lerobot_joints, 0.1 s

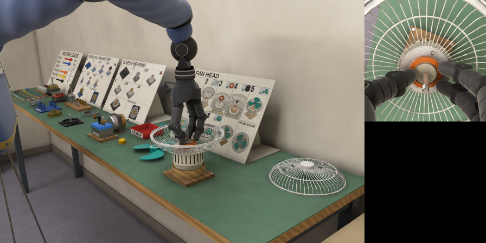R joints 120 56 -122 116 -77 11 115, 667 -374 133, 0 0 -100, 84 54 0, 29, tips 0 -24 174, 15 28 177, -15 28 177. Torso joints 624. Base. Camera 278 -1352 490, 34 90 -28, 93 -37 -4
{"j1.pos": 119.5, "j2.pos": 55.5, "j3.pos": -121.9, "j4.pos": 116.4, "j5.pos": -76.5, "j6.pos": 11.2, "j7.pos": 114.9, "grip.pos": 19, "thumb_x.pos": 0.0, "thumb_y.pos": -24.3, "thumb_z.pos": 174.0, "index_x.pos": 15.2, "index_y.pos": 27.6, "index_z.pos": 177.0, "middle_x.pos": -15.2, "middle_y.pos": 27.6, "middle_z.pos": 176.6, "t1.pos": 623.6, "forward.pos": 0.0, "left.pos": 0.0, "turn_left.pos": 0.0}

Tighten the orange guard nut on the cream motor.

{"j1.pos": 119.3, "j2.pos": 55.6, "j3.pos": -121.9, "j4.pos": 116.5, "j5.pos": -76.4, "j6.pos": 11.0, "j7.pos": 114.9, "grip.pos": 23, "thumb_x.pos": 0.0, "thumb_y.pos": -33.3, "thumb_z.pos": 176.0, "index_x.pos": 15.2, "index_y.pos": 32.6, "index_z.pos": 178.0, "middle_x.pos": -15.2, "middle_y.pos": 33.6, "middle_z.pos": 177.6, "t1.pos": 623.0, "forward.pos": 0.0, "left.pos": 0.0, "turn_left.pos": 0.0}
